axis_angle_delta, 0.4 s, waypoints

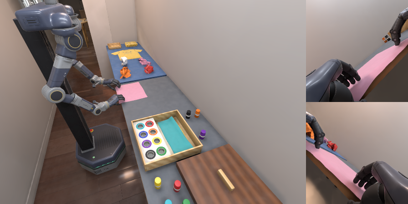R 287 -114 -2, 64 32 -70, 63 32 71, 37, tips 14 21 124, 21 73 125, 4 73 125, -13 74 122, -27 75 110. L 301 95 -3, 59 -39 -71, -59 39 -71, 42, tips 15 -18 124, 21 -75 126, 4 -76 126, -13 -76 122, -27 -78 109. Base. Camera 188 -1102 750, 29 72 -63, 92 -38 -1

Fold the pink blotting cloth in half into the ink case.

right position: 0.4 -0.1 0.1; gripper: 3.0; thumb: 0.1 0.5 -0.1; index: 0.0 -0.4 0.0; middle: 0.0 -0.2 0.0; ring: 0.0 -0.4 0.0; little: 0.0 -0.3 0.0
left position: 0.2 0.1 0.2; rotation: 0.27 0.94 0.23 0.1; gripper: 3.4; thumb: 0.0 -0.5 0.0; index: 0.0 0.4 0.0; middle: 0.0 0.3 -0.1; ring: 0.0 0.5 0.0; little: -0.1 0.5 0.0
base: 0.0 0.0 0.0
